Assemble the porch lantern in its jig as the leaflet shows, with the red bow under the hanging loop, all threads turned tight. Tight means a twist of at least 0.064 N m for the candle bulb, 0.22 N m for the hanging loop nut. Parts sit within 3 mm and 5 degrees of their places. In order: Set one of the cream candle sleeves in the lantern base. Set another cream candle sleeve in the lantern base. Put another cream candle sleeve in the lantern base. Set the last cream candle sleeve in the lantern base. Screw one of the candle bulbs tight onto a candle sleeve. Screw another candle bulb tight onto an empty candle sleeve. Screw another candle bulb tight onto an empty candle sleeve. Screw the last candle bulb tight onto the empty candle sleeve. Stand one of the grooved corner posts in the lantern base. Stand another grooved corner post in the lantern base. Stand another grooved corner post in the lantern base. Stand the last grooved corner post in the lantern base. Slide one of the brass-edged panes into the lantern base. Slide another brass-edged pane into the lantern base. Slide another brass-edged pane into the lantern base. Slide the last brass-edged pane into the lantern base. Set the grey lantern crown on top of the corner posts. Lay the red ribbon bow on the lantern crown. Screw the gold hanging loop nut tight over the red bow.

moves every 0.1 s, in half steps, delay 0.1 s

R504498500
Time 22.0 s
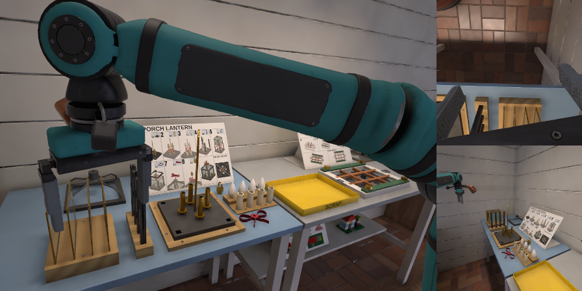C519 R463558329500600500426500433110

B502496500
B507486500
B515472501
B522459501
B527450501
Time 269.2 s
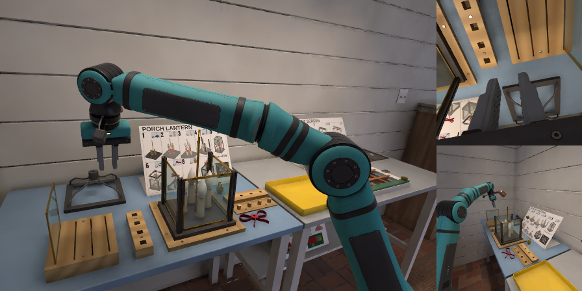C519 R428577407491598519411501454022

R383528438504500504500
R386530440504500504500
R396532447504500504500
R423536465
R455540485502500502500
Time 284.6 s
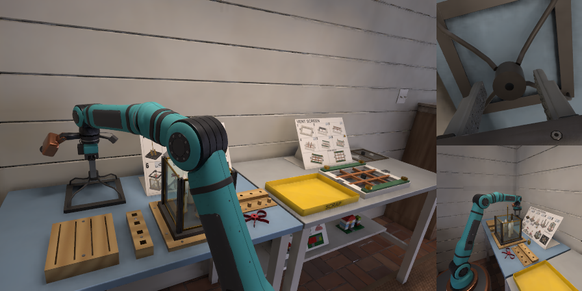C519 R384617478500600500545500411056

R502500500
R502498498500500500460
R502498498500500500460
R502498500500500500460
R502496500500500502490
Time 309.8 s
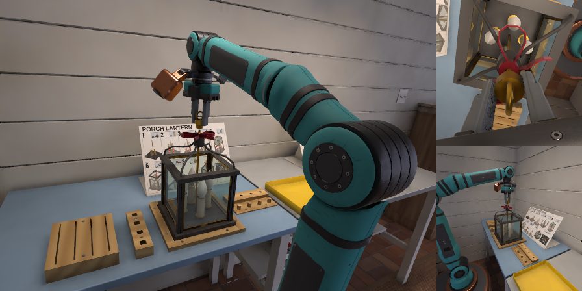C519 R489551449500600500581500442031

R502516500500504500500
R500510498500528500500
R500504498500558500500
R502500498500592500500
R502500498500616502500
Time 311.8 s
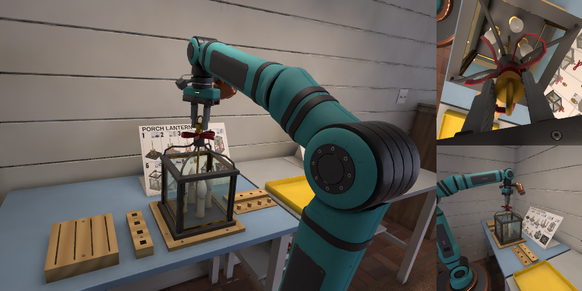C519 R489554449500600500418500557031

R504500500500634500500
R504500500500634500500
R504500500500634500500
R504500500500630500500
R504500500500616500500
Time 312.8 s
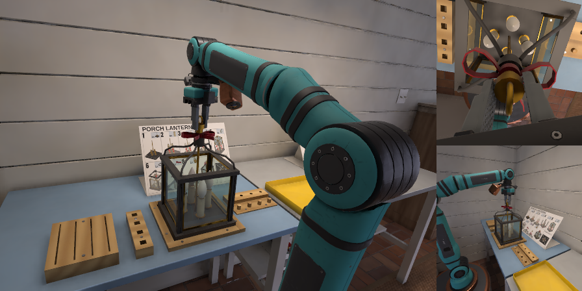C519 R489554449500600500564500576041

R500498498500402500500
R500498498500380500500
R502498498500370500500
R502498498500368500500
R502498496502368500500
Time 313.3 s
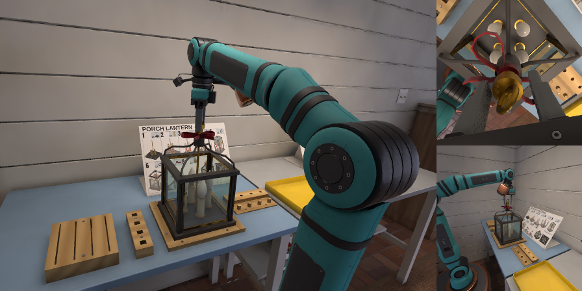C519 R489555450500600500500500600044

R500498498502368500500
R502498498502368500500
R502496498500368500500
R502498498500368502500
R500498498500368502500
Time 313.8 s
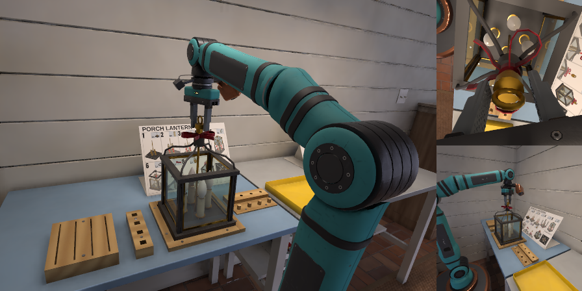C519 R489555450500600500415501553044

R500498498502368502500
R502498498502368502500
R502498498502368502500
R502498498500368500500
R502498498500368500500
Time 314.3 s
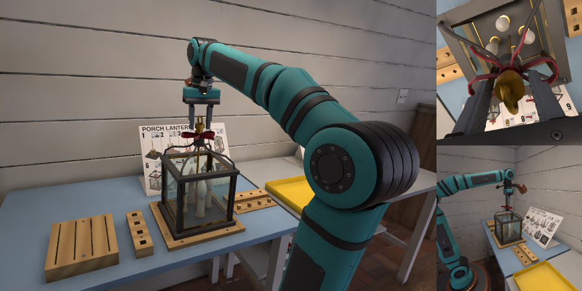C519 R489555450500600500410500456044

R502498498500368500500
R502498498500368502500
R502496498500368500500
R500498498500368500500
R500498498500368500500
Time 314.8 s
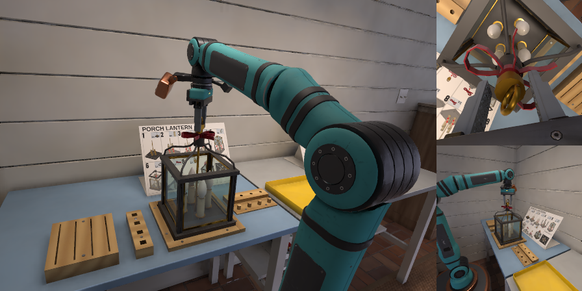C519 R489555449500600500490500401044

R502498498498368500500
R502498498498368500500
R502498498500368500500
R500498498500368500500
R502498498500378500500
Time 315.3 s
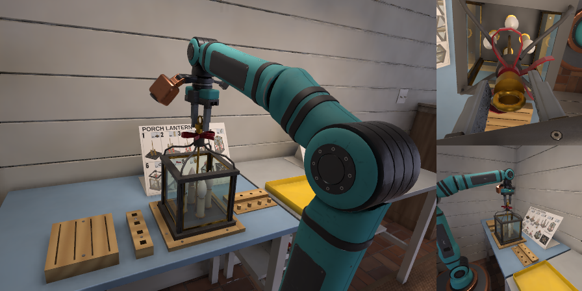C519 R489555449500600500579500439044

R500498500500394498500
R500498500500428498500
hold
R502498498500490500500
hold
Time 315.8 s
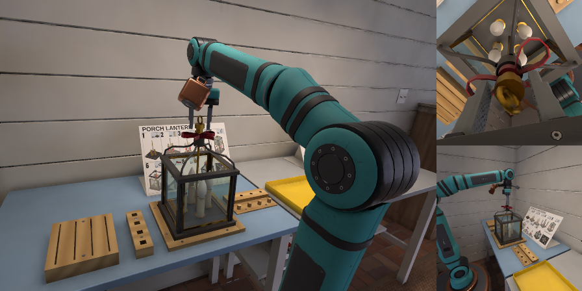C519 R489555450500600500600500505044

hold
R502498498500532500479
R502498498500566500500
R502498498500602500500
R502498498500620500500
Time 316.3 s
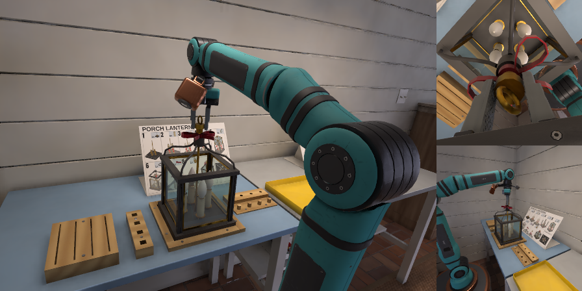C519 R489555450500600500599500490031

R502498498500630500500
R502498498500632500500
R502498498500632500500
R502498498500632500500
R500498498500632500500
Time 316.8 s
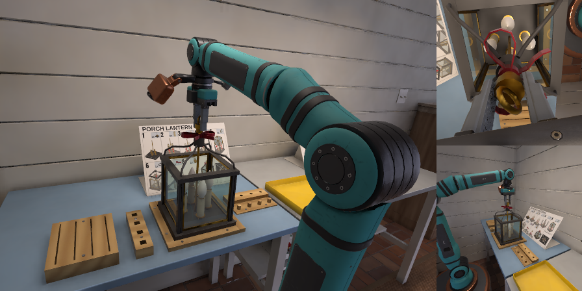C519 R489555449500600500549500413031

R500498498500632500500
R500498500500632500500
R500498500500632500500
R500498500500632500500
R500498500500632500500
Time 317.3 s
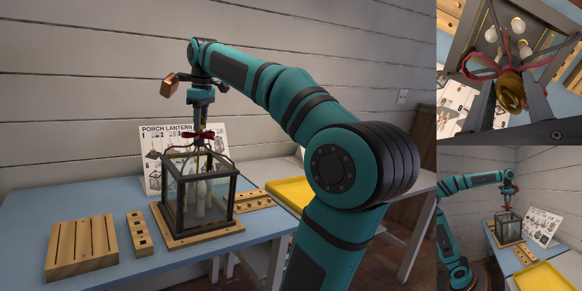C519 R489555449500600500452500412031

R500498500500632500500
R502498500502632500500
R502498502502632500500
R502498502502632500500
R502498502502634500500
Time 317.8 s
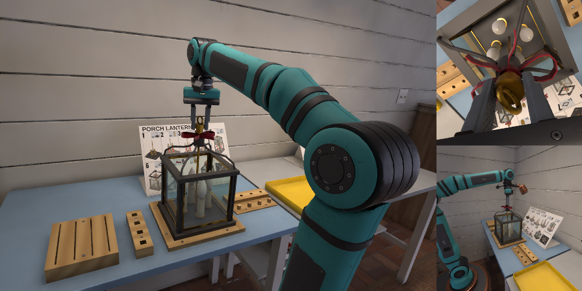C519 R489555449500600499400500494031

R502498502500632500500
R502498502500632500500
R502498502500632500500
R504498502500632498500
R504498500500632498500
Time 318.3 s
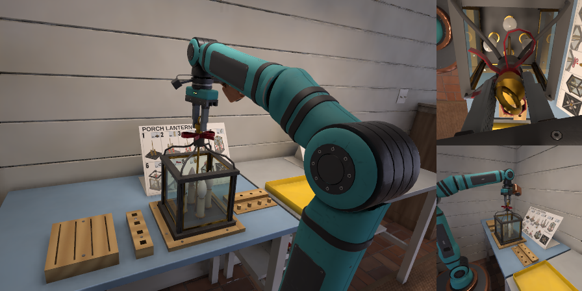C519 R489555449499600500442500581031

R504498500500632498500
R504498500500632498500
R504498500500622500500
R504498500500608500500
R504498500500572500500
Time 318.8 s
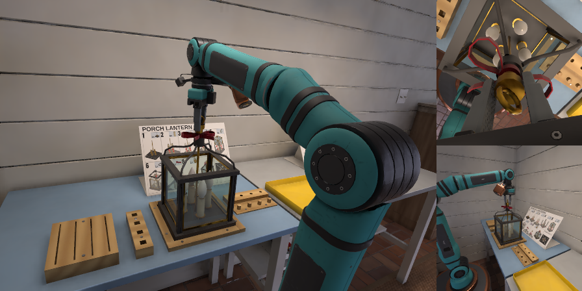C519 R489555449500600500537500593031

R504498500500536500513
R504498498500486500500
R504498498500444500500
R502498498500406500500
R500498498500382500500
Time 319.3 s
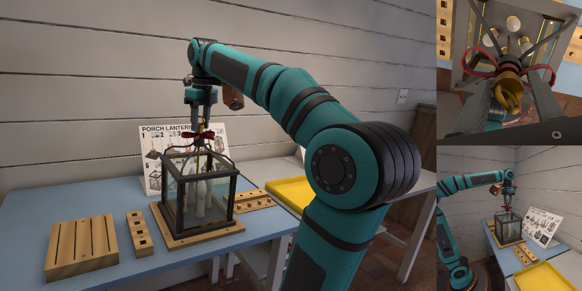C519 R489555449500600500555500584044

R500498498500372500500
R502498498500368500500
R502498498502368500500
R502498498502368500500
R500498498502368500500
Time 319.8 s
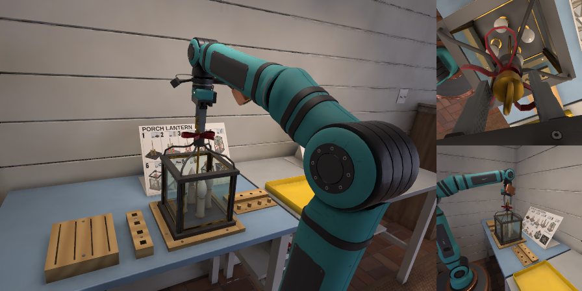C519 R489555450499600499464501593044

R502498498502368500500
R502498498502368500500
R502498498500368500500
R502496498500368502500
R500498498500368502500
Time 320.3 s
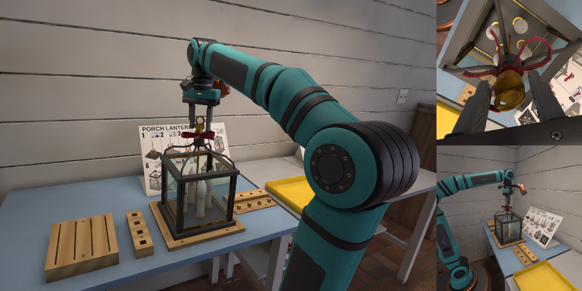C519 R489555449500600500402500519044

R502498498500368502500
R502498498502368500500
R502498498500368500500
R500498498500368502500
R502498498500368502500
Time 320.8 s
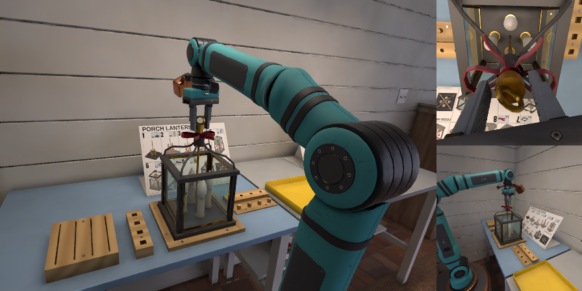C519 R489555450501600500432501427044

R502498498500368502500
R502498498500368500500
R500498498500368500500
R500498500500368500500
R502498498500368500500
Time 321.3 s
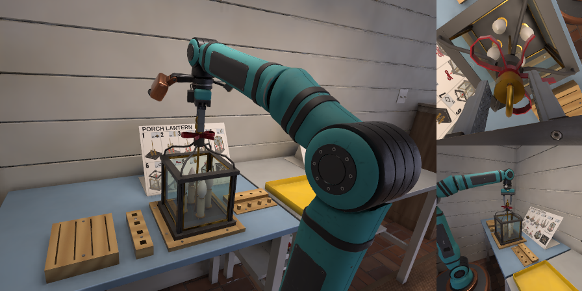C519 R489555449500600501526501403044

R502498498500368500500
R502498498500368498500
R500498498500376498500
R500498498500390498500
R500498498498420500500
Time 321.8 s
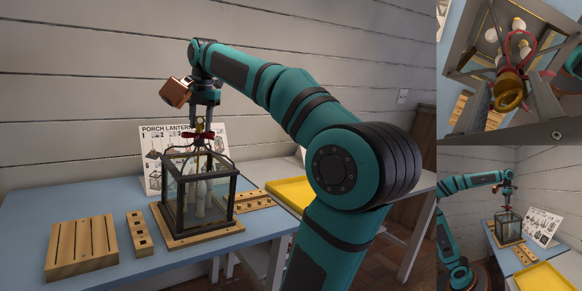C519 R489555449500600501595500470044

R502498498498456500500
hold
hold
hold
R502498498500532500479
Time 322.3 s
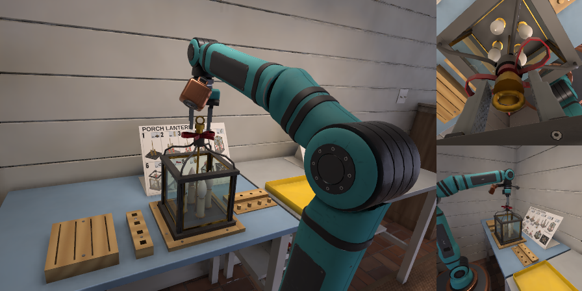C519 R489555449500600500600500506044

R502498498500566500500
R502498498500602500500
R502498500500620500500
R502498500500630500500
R502498500500634500500
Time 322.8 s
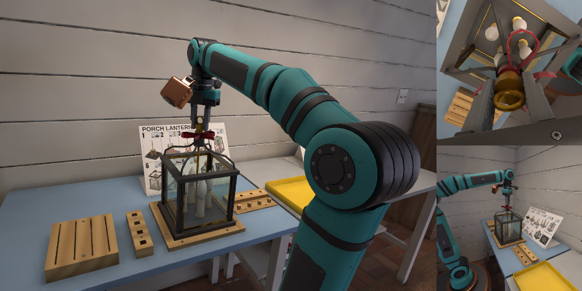C519 R489555449500600500590500457031

R502498500500634500500
R502498500500634500500
R502498500500632500500
R502498500500632500500
R502498500500632500500
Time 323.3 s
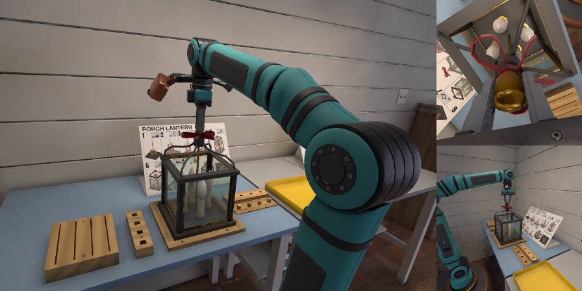C519 R489555449500600500511500401031

R502498500500634500500
R502498500498634500500
R502498500498634500500
R502498500500634500500
R502498500500634500500
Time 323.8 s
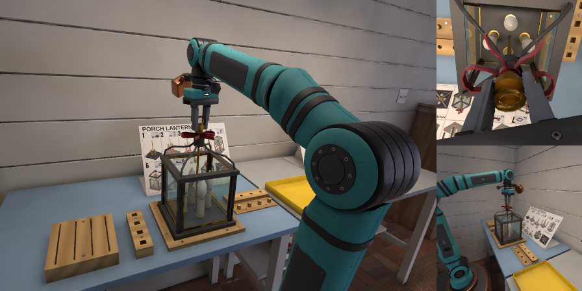C519 R489555449500600500422500438031

R502498500500632500500
R502498500500632500500
R502498500500632500500
R502498500500634500500
R502498500500634500500
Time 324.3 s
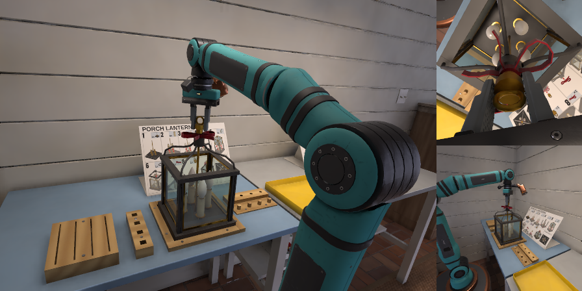C519 R489555449500600500406500533031

R502498500500634500500
R502498500500634500500
R502498500500632500500
R502498500500632500500
R502498500500632500500
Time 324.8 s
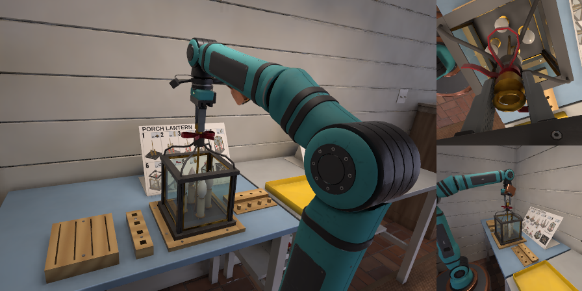C519 R489555449500600500479500598031

R504498500500624500500
R504498500500608500500
R502498500500574500500
R502498500500536500513
R502498500500486500500
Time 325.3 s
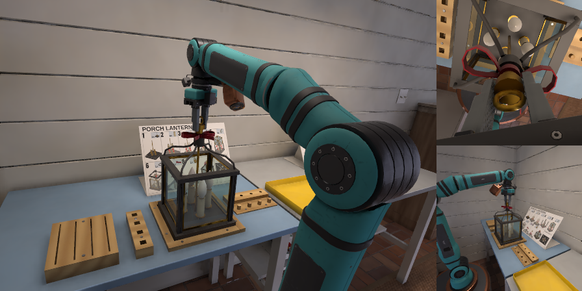C519 R489555449500600500561500580031

R502498498500444500500
R502496498500406500500
R502496498500384500500
R502498498500372500500
R502498498500368500500
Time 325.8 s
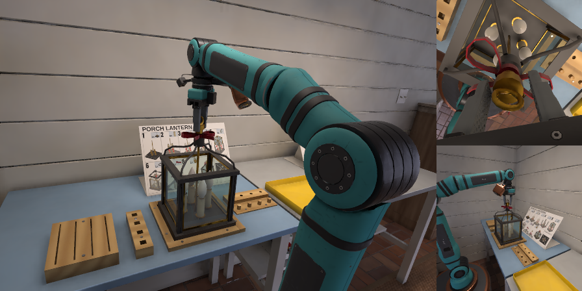C519 R489555450500600500523500597044

R502498496502368500500
R500498498502368502500
R500498498502368502500
R500498498500368500500
R502498498502368500500
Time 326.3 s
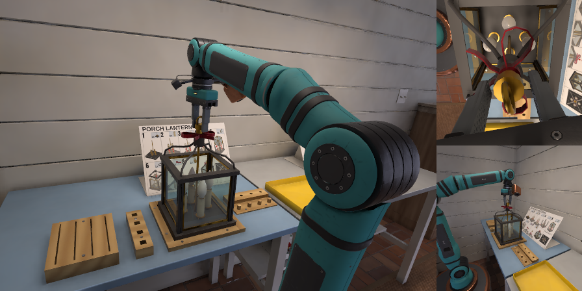C519 R489555450500600500430500572044

R502498498502368500500
R502498498502368502500
R502498498500368500500
R502498498500368500500
R502498498500368500500
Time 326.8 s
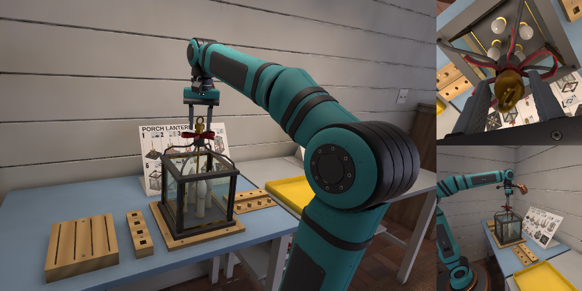C519 R489555450500600500402500479044

R502498498500368502500
R502498498500368502500
R502498498500368502500
R502498498500368500500
R500498498500368500500
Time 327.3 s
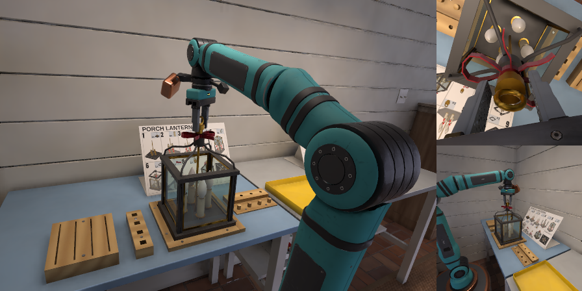C519 R489555449500600500466500406044

R500498498500368500500
R500498498498368500500
R502498498498368500500
R502498500500368500500
R502498500500368500500
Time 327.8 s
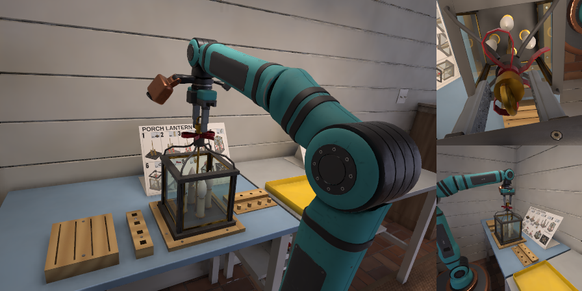C519 R489555449500600500562500422044

R502498498500376500500
R500498498500390498500
R500498498500420498500
hold
R502498498500486500500
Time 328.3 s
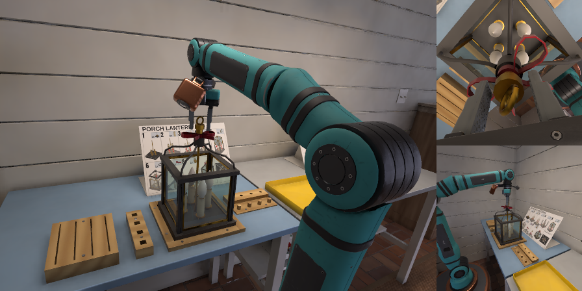C519 R489555450500600500600500499044

hold
hold
R502498498500506500479
R500498498500532500500
R500498498500564500500
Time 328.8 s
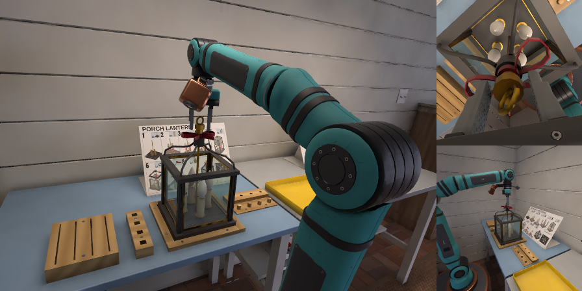C519 R489555449500600500600500505039

R502498498500598500500
R502498498500618500500
R502498498500630500500
R502498498500632500490
R502498498500632500500
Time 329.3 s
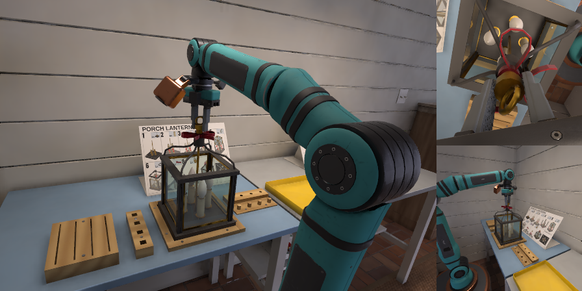C519 R489555449500600500579500439031

R502498498500632500500
R502498498500632500500
R502498500500632500500
R502498500500632500500
R502498500500632500500
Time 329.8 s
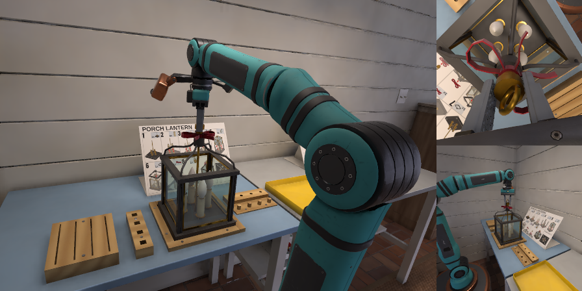C519 R489555449500600500491500400031

R502498500500632500500
R502498500500632500500
R502498500500634500500
R502498500500634500500
R502498500500632500500
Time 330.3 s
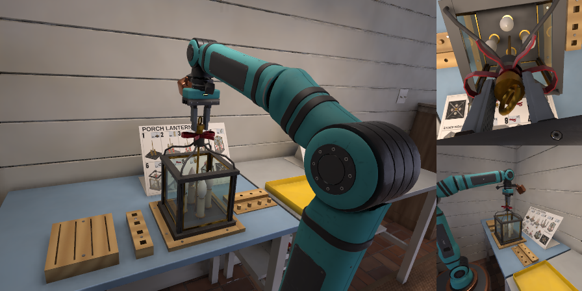C519 R489555449500600500411500455031

R502498500500632500500
R502498500500632500500
R502498500500632500500
R502498500500632500500
R502498500500632500500
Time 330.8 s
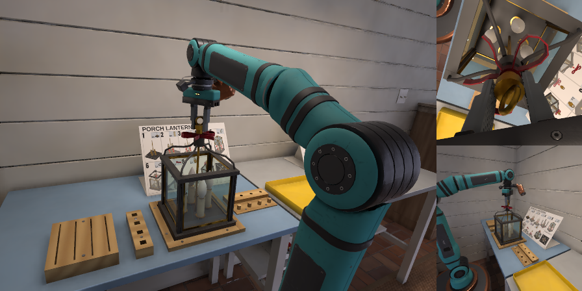C519 R489555449500600500415500552031

R502498500500632500500
R504498500500632500500
R504498500500632500500
R504498500500632500500
R504498500500622500500
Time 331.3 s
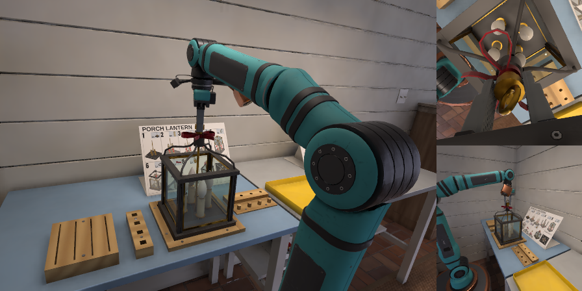C519 R489555449500600500499500600031

R504498500500606500500
R504498500500572500500
R504496500500536500513
R504492500500482500500
R502486498500432500500
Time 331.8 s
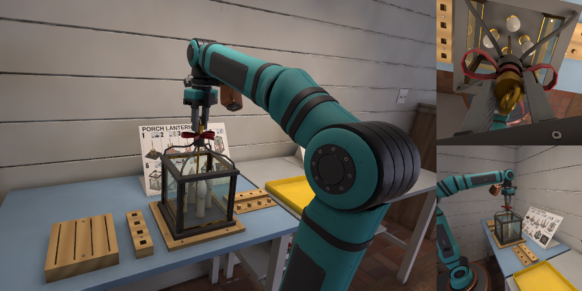C519 R489555449500600500564500577043

R500482498500394500500
R500480498500376500500
R500480498500370500500
R502480498502368500500
R502482496502368500500
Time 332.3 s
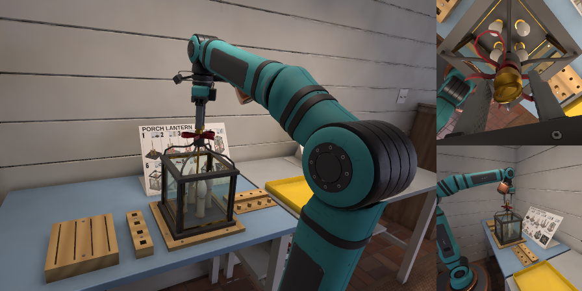C519 R489552450500600499498501600044

R502488496502368500500
R502494498500368500500
R500498498500368500500
R502498498500368502500
R502498498502368502500
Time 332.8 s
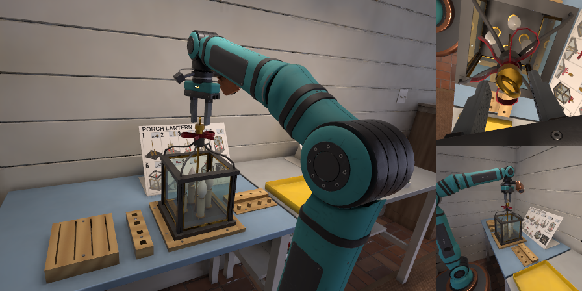C519 R489550450500600499414501551044

R502498498502368502500
R502498498502368500500
R500498498500368500500
R502498498500368500500
R502498498500368502500
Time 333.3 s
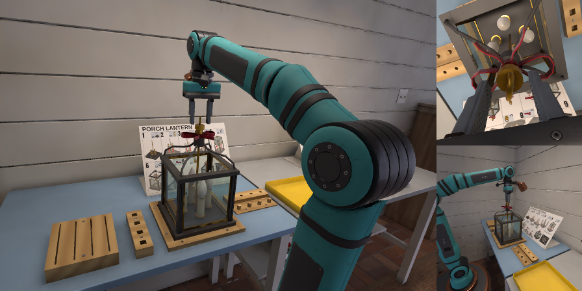C519 R489550449501600500411501455044

R502498498500368502500
R502498498500368500500
R500498498500368500500
R500498498500368500500
R502498498498368500500
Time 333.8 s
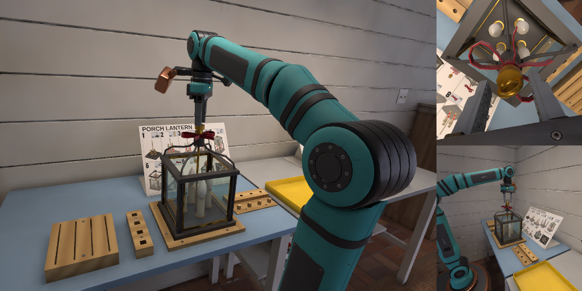C519 R489550449500600501491501400044

R502498498498368500500
R502498500498368500500
R502498498500368500500
R502498498500368500500
R502498498500372500500
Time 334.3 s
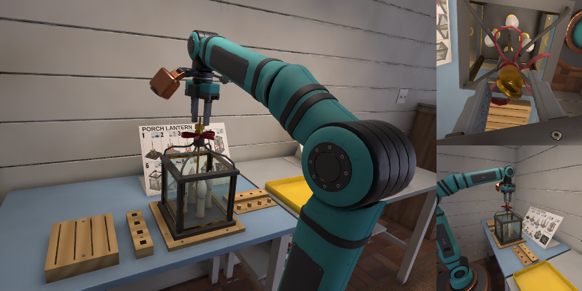C519 R489550450500600500580500440044

R500498498500380500500
R500498498500408498500
R500498498500448498500
hold
hold
